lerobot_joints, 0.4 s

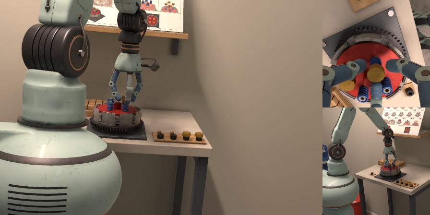R joints 27 17 124 4 35 -157, 345 -179 117, -1 0 -100, -59 80 1, 33, tips 0 -25 147, 21 12 147, -21 13 146. Torso joints 311. Base. Camera -1035 -135 431, 97 -11 -24, -9 -99 9
{"j1.pos": 27.2, "j2.pos": 17.4, "j3.pos": 123.9, "j4.pos": 4.1, "j5.pos": 34.7, "j6.pos": -156.9, "grip.pos": 23, "thumb_x.pos": 0.0, "thumb_y.pos": -24.7, "thumb_z.pos": 146.5, "index_x.pos": 20.9, "index_y.pos": 12.2, "index_z.pos": 146.7, "middle_x.pos": -21.3, "middle_y.pos": 12.5, "middle_z.pos": 146.5, "t1.pos": 311.4, "forward.pos": 0.0, "left.pos": 0.0, "turn_left.pos": 0.0}

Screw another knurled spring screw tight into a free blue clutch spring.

{"j1.pos": 27.1, "j2.pos": 17.7, "j3.pos": 124.1, "j4.pos": 4.0, "j5.pos": 34.2, "j6.pos": -167.8, "grip.pos": 15, "thumb_x.pos": 0.0, "thumb_y.pos": -18.4, "thumb_z.pos": 146.7, "index_x.pos": 15.8, "index_y.pos": 9.5, "index_z.pos": 146.9, "middle_x.pos": -17.0, "middle_y.pos": 9.7, "middle_z.pos": 146.7, "t1.pos": 311.4, "forward.pos": -0.1, "left.pos": -0.1, "turn_left.pos": 0.0}
